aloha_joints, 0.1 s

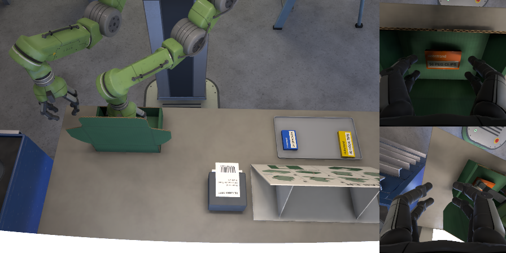R joints 29 -22 69 74 71 -154 -71, 434 -366 979, 13 4 -99, -33 94 0, 39, tips 18 -28 147, 18 28 146, -18 28 147, -18 -28 146. L joints -47 24 16 64 133 129 89, 438 -173 877, 2 0 -100, 2 100 0, 99, tips 19 58 147, 18 -58 147, -18 -58 147, -18 57 146. Torso joints 764. Base. Camera 960 51 1898, -45 0 -89, 0 100 0
[-0.812, 0.421, 0.273, 1.119, 2.314, 2.255, 1.546, 0.79, 0.019, 0.058, 0.147, 0.018, -0.058, 0.147, -0.018, -0.058, 0.147, -0.018, 0.057, 0.146, 0.507, -0.387, 1.204, 1.286, 1.245, -2.682, -1.235, 0.31, 0.018, -0.028, 0.147, 0.018, 0.028, 0.146, -0.018, 0.028, 0.147, -0.018, -0.028, 0.146, 0.764, 0.000, 0.000, 0.000]

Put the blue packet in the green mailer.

[-0.812, 0.413, 0.359, 1.123, 2.209, 2.407, 1.441, 0.79, 0.019, 0.059, 0.147, 0.018, -0.058, 0.146, -0.018, -0.058, 0.147, -0.018, 0.058, 0.146, 0.507, -0.386, 1.203, 1.286, 1.244, -2.681, -1.235, 0.31, 0.018, -0.028, 0.147, 0.018, 0.028, 0.146, -0.018, 0.028, 0.146, -0.018, -0.028, 0.146, 0.764, 0.000, 0.000, 0.000]
